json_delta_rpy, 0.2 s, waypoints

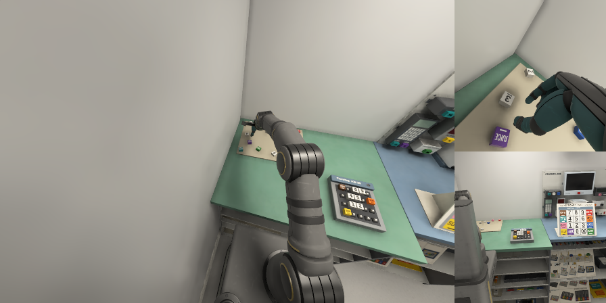R 651 204 57, 0 18 -98, 100 0 0, 16, tips 13 19 104, 13 59 105, 6 37 62. Base. Camera 14 179 638, 62 16 -77, 26 -97 0

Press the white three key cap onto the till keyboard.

{"arm": {"position": {"x": 19.8, "y": 17.0, "z": -9.1}, "rotation": {"roll": 1.8, "pitch": -0.1, "yaw": 9.4}, "thumb": {"thumb_x": 0.5, "thumb_y": -0.1, "thumb_z": 0.0}, "index": {"index_x": 0.0, "index_y": -0.7, "index_z": 0.0}, "middle": {"middle_x": 0.0, "middle_y": 0.0, "middle_z": 0.1}}, "base": {"forward": 0.0, "left": -0.1, "turn_left": 0.0}}
